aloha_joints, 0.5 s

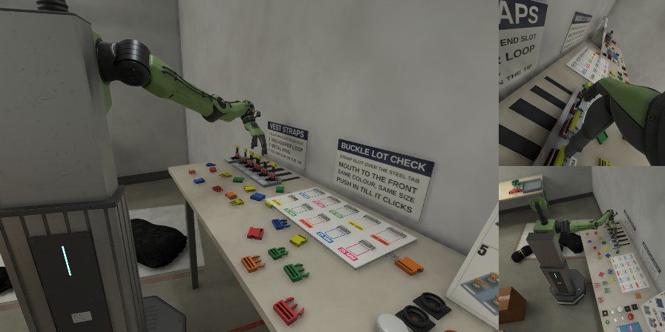R joints 44 46 37 -111 123, 382 -644 128, 2 -4 -100, -96 -27 0, 96, tips 15 -12 123, 23 105 125, 6 104 126, -10 41 66. Torso joints 750. Base. Camera -765 -327 439, 92 -22 -32, -23 -97 1
[0.760, 0.810, 0.645, -1.937, 2.154, 1.00, 0.015, -0.012, 0.123, 0.023, 0.105, 0.125, 0.006, 0.104, 0.126, -0.010, 0.041, 0.066, 0.750, 0.000, 0.000, 0.000]

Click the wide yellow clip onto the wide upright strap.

[0.784, 0.810, 0.698, -1.920, 1.972, 0.74, 0.015, 0.005, 0.124, 0.023, 0.089, 0.126, 0.006, 0.086, 0.125, -0.010, 0.041, 0.066, 0.750, 0.000, 0.000, 0.000]
